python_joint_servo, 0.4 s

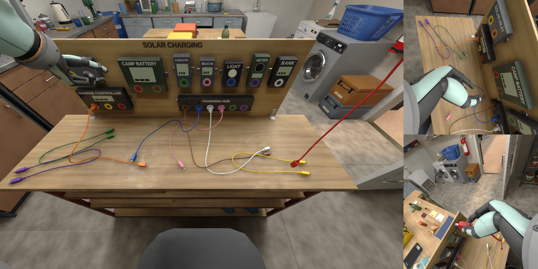R joints 136 76 -56 75 146 -154 -165, 456 -323 638, 73 46 -51, 22 -86 -45, 0, tips 14 32 104, 14 50 106, 5 37 53. L joints 120 96 -88 121 -111 84 -29, 495 269 332, 71 -54 -45, 0 -64 77, 10, tips 13 -23 104, 13 -56 105, 5 -36 62. Torso joints 243. Base. Head 0 42. Camera 139 0 504, 65 0 -76, 0 -100 0
right.servo_j([2.366, 1.333, -0.981, 1.311, 2.540, -2.694, -2.881])
right.gripper.move(0.000)
right.move_thumb(0.014, 0.032, 0.104)
right.move_index(0.014, 0.050, 0.106)
right.move_middle(0.005, 0.037, 0.053)
left.servo_j([2.097, 1.674, -1.544, 2.117, -1.938, 1.473, -0.514])
left.gripper.move(0.010)
left.move_thumb(0.013, -0.023, 0.104)
left.move_index(0.013, -0.056, 0.105)
left.move_middle(0.005, -0.036, 0.062)
torso.move(0.243)
base.move(0.000, 0.000, 0.000)
head.move(0.001, 0.741)

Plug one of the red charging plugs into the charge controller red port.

right.servo_j([2.303, 1.229, -0.887, 1.187, 2.379, -2.668, -2.967])
right.gripper.move(0.001)
right.move_thumb(0.020, 0.059, 0.091)
right.move_index(0.018, 0.023, 0.092)
right.move_middle(0.005, 0.038, 0.052)
left.servo_j([2.100, 1.679, -1.542, 2.123, -1.937, 1.476, -0.514])
left.gripper.move(0.011)
left.move_index(0.013, -0.056, 0.106)
